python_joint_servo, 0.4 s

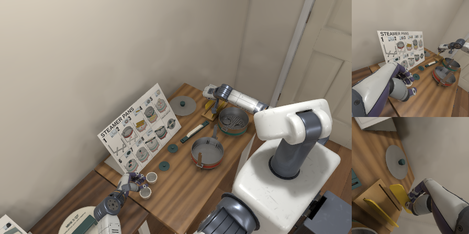R joints 26 39 -23 81 15 -55 -5, 643 -447 91, 13 -52 -85, 97 24 0, 0, tips 15 39 124, 22 52 126, 4 53 125, -13 48 122, -28 49 109. L joints 14 63 -28 108 108 -45 6, 460 202 203, -26 -72 -65, -94 34 0, 16, tips 15 -31 124, 21 -62 125, 4 -62 125, -12 -63 122, -28 -65 110. Torso joints 850. Base. Camera -30 459 1233, 48 -44 -76, -70 -71 -3
right.servo_j([0.451, 0.687, -0.405, 1.414, 0.260, -0.960, -0.083])
right.gripper.move(0.000)
right.move_thumb(0.015, 0.039, 0.124)
right.move_index(0.022, 0.052, 0.126)
right.move_middle(0.004, 0.053, 0.125)
right.move_ring(-0.013, 0.048, 0.122)
right.move_little(-0.028, 0.049, 0.109)
left.servo_j([0.248, 1.102, -0.482, 1.893, 1.877, -0.784, 0.108])
left.gripper.move(0.016)
left.move_thumb(0.015, -0.031, 0.124)
left.move_index(0.021, -0.062, 0.125)
left.move_middle(0.004, -0.062, 0.125)
left.move_ring(-0.012, -0.063, 0.122)
left.move_little(-0.028, -0.065, 0.110)
torso.move(0.850)
base.move(0.000, 0.000, 0.000)

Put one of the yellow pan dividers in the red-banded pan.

right.servo_j([0.458, 0.714, -0.390, 1.504, 0.286, -1.047, -0.080])
right.move_thumb(0.016, 0.050, 0.120)
right.move_index(0.021, 0.044, 0.123)
right.move_middle(0.004, 0.050, 0.124)
right.move_ring(-0.012, 0.048, 0.122)
left.servo_j([0.247, 1.103, -0.481, 1.893, 1.879, -0.784, 0.107])
left.move_thumb(0.015, -0.032, 0.124)
left.move_middle(0.004, -0.061, 0.125)
left.move_little(-0.027, -0.064, 0.109)
